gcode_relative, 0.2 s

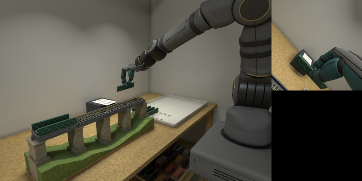R 520 95 1041, 31 -6 -95, 95 3 31, 0, tips 13 33 104, 17 46 105, 3 46 105. Base. Camera 6 622 1181, 64 -74 -23, -76 -65 -1

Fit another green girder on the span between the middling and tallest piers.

G91 G1 X-3.6 Y45.4 Z5.4 A-0.4 B-1.6 C-0.1 S0.0
